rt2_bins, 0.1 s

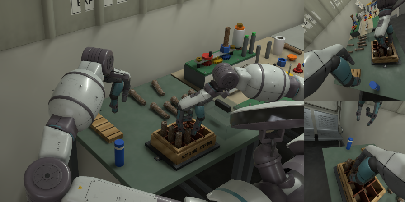R 616 -121 118, -15 18 -97, 71 71 3, 10, tips 21 35 153, 24 76 155, 9 56 78. L 758 96 253, 0 0 -100, -49 87 0, 34, tips 21 -20 153, 21 -95 155, 9 -54 93. Base. Camera -321 857 1126, 64 -54 -55, -63 -78 3

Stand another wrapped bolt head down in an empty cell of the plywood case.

0 129 128 140 128 128 128 233 128 127 128 128 128 128 128 128 128 128 128 128 128 128 128 182 128 128 128 128 128 128 128 128 128 128 128 128
